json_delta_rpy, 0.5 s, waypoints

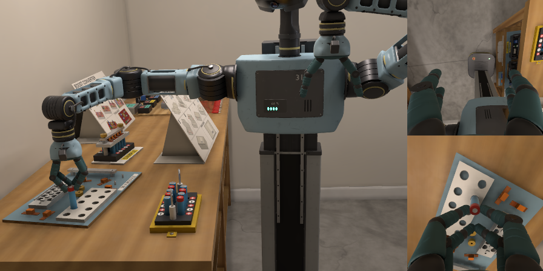R 374 -599 943, 0 0 -100, 42 -91 0, 13, tips 19 -15 130, 19 14 130, -19 5 127, -19 -7 127. L 308 101 1187, 0 0 -100, 0 -100 0, 112, tips 19 66 131, 19 -66 131, -19 -66 131, -19 66 131. Base. Camera 1398 17 1390, -94 -21 -28, -20 98 -5

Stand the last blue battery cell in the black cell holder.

{"right": {"position": {"x": -14.1, "y": 60.5, "z": 66.5}, "rotation": {"roll": 0.0, "pitch": 0.0, "yaw": 3.3}, "grip": 0.00, "thumb": {"thumb_x": 0.0, "thumb_y": 9.2, "thumb_z": -3.0}, "index": {"index_x": 0.0, "index_y": -15.1, "index_z": -6.4}, "middle": {"middle_x": 0.0, "middle_y": -6.5, "middle_z": -2.9}, "ring": {"ring_x": 0.0, "ring_y": 6.5, "ring_z": -2.8}}, "left": {"position": {"x": -0.2, "y": 0.3, "z": 0.0}, "rotation": {"roll": -0.1, "pitch": -0.1, "yaw": 0.0}}, "base": {"forward": -0.1, "left": -0.1, "turn_left": 0.0}}
